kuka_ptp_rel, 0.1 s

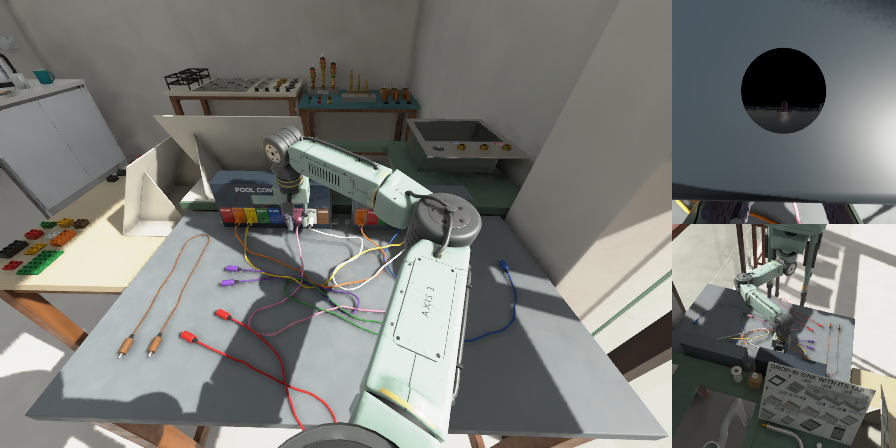R joints 31 99 -84 87 90 -90 55, 819 126 55, 18 0 -98, 2 -100 0, 27. Torso joints 596. Base. Camera 242 2 516, 77 2 -63, 2 -100 0

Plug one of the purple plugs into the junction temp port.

PTP_REL {A1 0.13, A2 0.44, A3 0.82, A4 0.52, A5 0.57, A6 -0.71, A7 -0.51}
